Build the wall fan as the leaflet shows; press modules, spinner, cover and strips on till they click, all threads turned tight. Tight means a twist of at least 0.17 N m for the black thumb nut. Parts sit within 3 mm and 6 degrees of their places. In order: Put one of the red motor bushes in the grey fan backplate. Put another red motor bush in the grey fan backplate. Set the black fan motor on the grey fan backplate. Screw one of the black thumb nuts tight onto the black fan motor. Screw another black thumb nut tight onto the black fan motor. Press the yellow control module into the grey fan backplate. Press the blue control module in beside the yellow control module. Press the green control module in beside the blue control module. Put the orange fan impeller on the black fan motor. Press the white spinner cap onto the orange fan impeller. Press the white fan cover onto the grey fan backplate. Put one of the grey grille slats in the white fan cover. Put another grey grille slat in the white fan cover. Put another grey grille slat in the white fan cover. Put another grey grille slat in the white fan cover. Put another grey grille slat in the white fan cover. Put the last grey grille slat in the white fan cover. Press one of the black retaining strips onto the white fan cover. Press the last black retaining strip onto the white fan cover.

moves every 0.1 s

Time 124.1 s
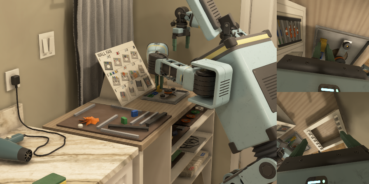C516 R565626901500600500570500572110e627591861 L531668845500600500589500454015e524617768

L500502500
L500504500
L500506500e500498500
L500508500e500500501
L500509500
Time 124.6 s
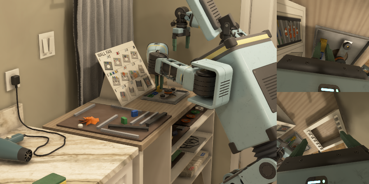C516 R565626901500600500570500572110e627592861 L531669845500600500589500454015e524616768

L500510500
L500511500
hold
hold
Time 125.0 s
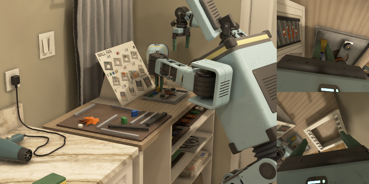C516 R565625901500600500570500572110e627592861 L531670845500600500589500454015e524617768

L500504500
L500502500500500500510
L500502500500500500509
hold
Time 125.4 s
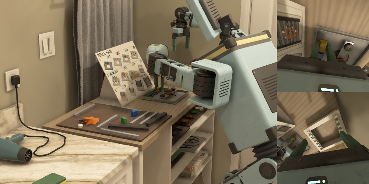C516 R565626901500600500570500572110e627592861 L531671845500600500589500454024e524617768

hold
hold
hold
L500490500
L500480498499500500520
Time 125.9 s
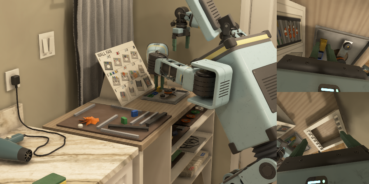C516 R565626901500600500570500572110e627592861 L530668845500600500589500454024e524616768

L498474492499498500500
L494475482500494500500
L488481467500489500500
L484488454500486499500e457489460
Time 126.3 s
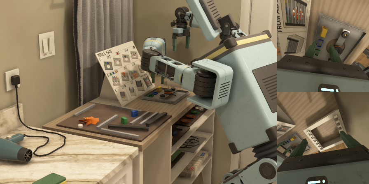C516 R565626901500600500570500572110e627592861 L527659834500600500593500464044e516611761

L482492448500484499500e457490453
L483495447499483499500e463494451
L483497447499483499500e468497452
L483497447499483500500e472498450
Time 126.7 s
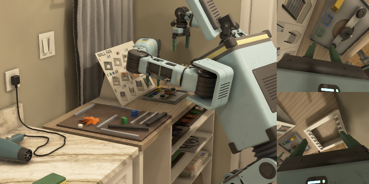C516 R565626901500600500570500572110e627591861 L520656811500600500599500488044e499608740

L483498446499483500500e476499449
L483498447499483499500e480499448
L482499447499483499500e484499447
L482499447499483500500
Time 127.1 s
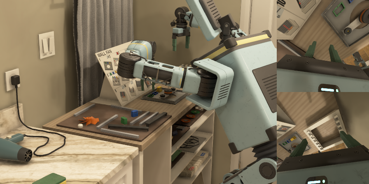C516 R565626901500600500570500572110e627592861 L512656788500600501599500514044e491607717

L483500447499483500500
L483500447499483499500
L482502447499483499500
L482502448499484500500
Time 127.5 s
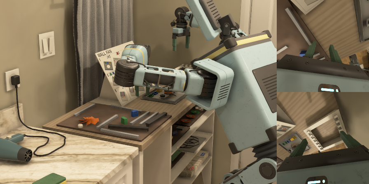C516 R565626901500600500570500572110e627592861 L505656765500600500592500538044e488610693

L483503448499484500500e507506445
L484504451499484500500e511505448
L486505457499486500500
L489506465499489500500
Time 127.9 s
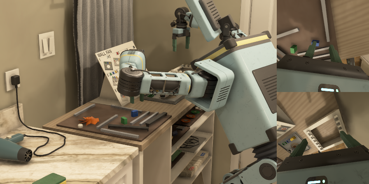C516 R565626901500600500570500572110e627592861 L499658745500600500582500558044e493613670

L491506475500492500500
L494509482499495500500
L497506491499497500500
hold
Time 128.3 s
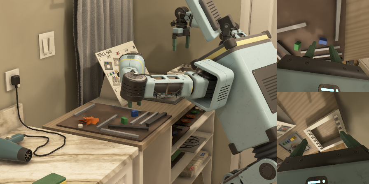C516 R565626901500600500570500572110e627592861 L496660738500600500577500564044e496616662

L500500500500500500500
hold
L500501500
L500505500
L500510500500501500500
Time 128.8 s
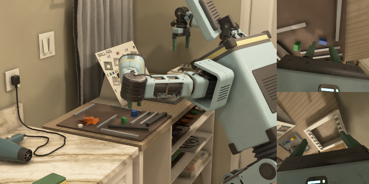C516 R565626901500600500570500572110e627592861 L496662738500600500578500563044e496616662

L500514500
L500515500
L500513500
L501510500
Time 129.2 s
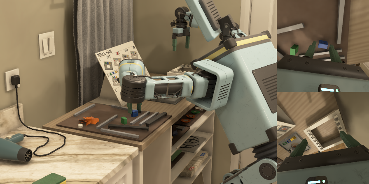C516 R565626901500600500570500572110e627592861 L496668738500600500578500563044e496618661

L500507500
L500504500
hold
hold
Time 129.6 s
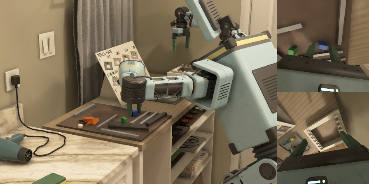C516 R565626901500600500570500572110e627592861 L497669738500600500578500563044e496618661

L500500500500501500460
L500500500500501500460
L500500500500500500460
hold
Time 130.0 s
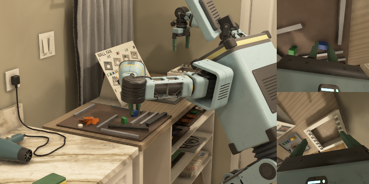C516 R565626901500600500570500572110e627592861 L497669738500600500578500562029e496618661

hold
hold
L501493504
L503486510500499500500
L506484520500497500500
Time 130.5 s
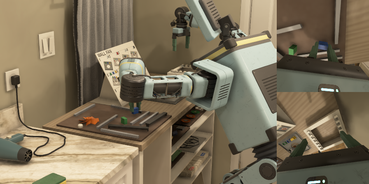C516 R565626901500600500570500572110e627592861 L497665741500600500577500563029e495617663

L509487531500496500500e489486530
L512490541500495500500e487485543
L514492547500494500500
L515495549500494500500
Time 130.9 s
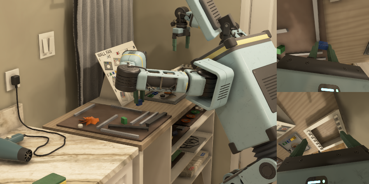C516 R565626901500600500570500572110e627592861 L503661759500600499572500569029e490612681

L515495550501494500500
L515496549501494500500
L515498549501494500500e502492551
L515499550500494500500
